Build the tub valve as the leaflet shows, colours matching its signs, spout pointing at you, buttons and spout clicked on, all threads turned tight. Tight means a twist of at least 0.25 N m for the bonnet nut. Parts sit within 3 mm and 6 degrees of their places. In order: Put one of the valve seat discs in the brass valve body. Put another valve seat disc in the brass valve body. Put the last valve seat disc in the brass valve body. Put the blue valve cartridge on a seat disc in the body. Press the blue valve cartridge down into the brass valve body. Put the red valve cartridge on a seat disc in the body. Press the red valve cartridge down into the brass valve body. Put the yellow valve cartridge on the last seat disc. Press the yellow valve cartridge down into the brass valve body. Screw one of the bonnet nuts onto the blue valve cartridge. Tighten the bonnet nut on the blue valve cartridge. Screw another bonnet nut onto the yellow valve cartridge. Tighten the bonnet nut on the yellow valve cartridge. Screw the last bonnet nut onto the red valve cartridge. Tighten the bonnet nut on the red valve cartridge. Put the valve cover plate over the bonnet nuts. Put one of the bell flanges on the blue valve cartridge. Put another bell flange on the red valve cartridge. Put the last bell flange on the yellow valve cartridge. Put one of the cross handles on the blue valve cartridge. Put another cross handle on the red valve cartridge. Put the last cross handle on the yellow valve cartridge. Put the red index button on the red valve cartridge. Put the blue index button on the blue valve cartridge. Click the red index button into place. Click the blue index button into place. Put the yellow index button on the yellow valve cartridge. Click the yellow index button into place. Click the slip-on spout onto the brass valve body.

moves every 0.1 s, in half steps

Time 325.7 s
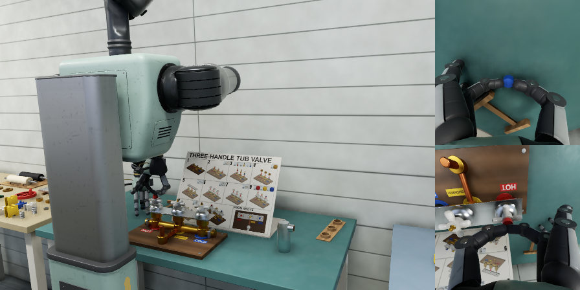C510 R437605577495600505411493546000t500491627i523591639m500504629r477592638e507500567 L410638638501600492483508598013t500517629i523421644m500487630r477421644e359515620

R502526496t500503499m500494497 L500478497
R503532497t500509497m500485493r500499501 L502470499t500491495m500514492
R503532497499500498500t500513494i500503498m500478487r500496502 L502466499
Ri500501500m500478488r500494503 L500470500
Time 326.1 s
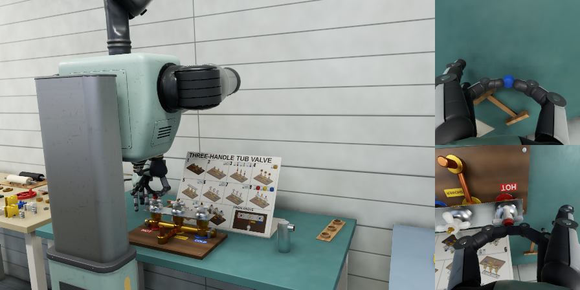C510 R437606577495600505411493546000t500492624i523592638m500504625r477589639e506501567 L409632638501600493483507598013t500517629i523422645m500487630r477422645e357512619

R503530497i500499501m500479490r500494503 L500480500
Ri500498502r500493504
Ri500497502r500494503
Rr500494503
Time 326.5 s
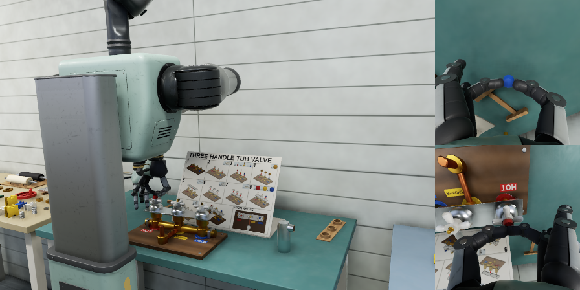C510 R437606577494600505411493546000t500492624i523589640m500504625r477581643e507502567 L409630638501600493483507598013t500517629i523422645m500487630r477422645e356511619

hold
hold
L501498502
hold
hold
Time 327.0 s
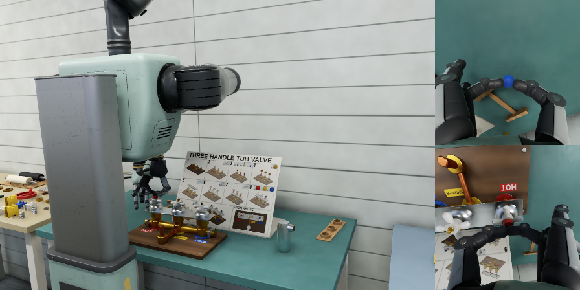C510 R437606577494600505411493546000t500492624i523586642m500504625r477579644e507502567 L410630638501600493483507598013t500517629i523422645m500487630r477422645e357511619

L500500500
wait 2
R503518497
R503506497t500512496i500503498m500480491e493498501
R503496497t500506499i500504497m500488495r500505498
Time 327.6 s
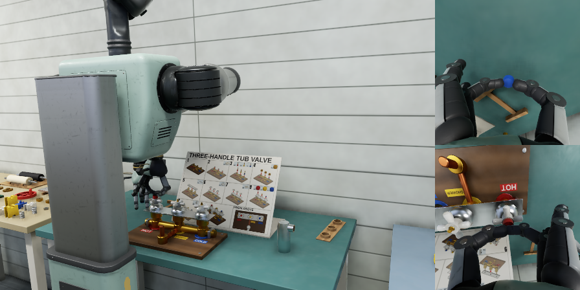C510 R437606577495600505411493546000t500492625i523586642m500504627r477579644e506501567 L409630639501600493483508598013t500517629i523422645m500487630r477422645e356511619

R503486497t500494502i500511492m500505501r500516491 L500494497
R506470495500496500500t500485503m500517502r500518489 L503476495500496500500
R515458487500490500500t500485503i500516487m500518502r500516488 L508454488500490500500
R541466475502476499500t500489502i500512490r500511491 L517436477500486500500
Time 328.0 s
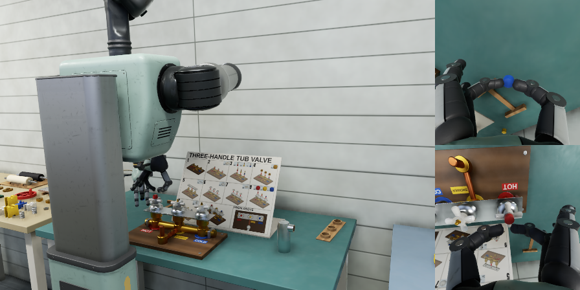C510 R439600576495600504410494543016t500482629i523595636m500516630r477596635e508497566 L410626638501600492479508598013t500517629i523422645m500487630r477422645e354509619

R569478467503462500500 L526428466500482500500
R591488458502452499500i500504496e588470464 L542428451500480500500e500468503
R601494452502448499500t500499500i500502498e588472455 L553434436500478500500e513470502
R604498449502446499500i500502498e589476447 L559444425500478500500
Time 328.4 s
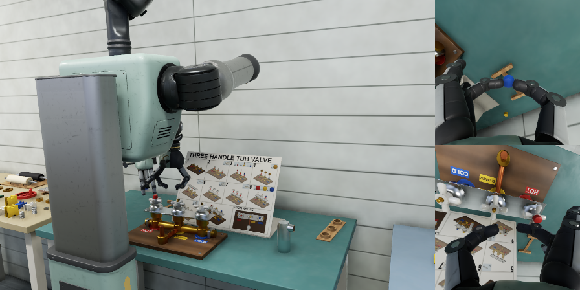C510 R457597568494600504401494511028t500477629i523600631m500522631r477602629e525490559 L418611628503600493465507594013t500517629i523422645m500487630r477422645e354502619

R603498451502446499500i500504496 L565454420499476498500
R600500453500446497500 L567464418497476500500
R603502451500444497500 L568470414497476500500
R601504452500446497500i500502498e582488418 L568476414500478500500
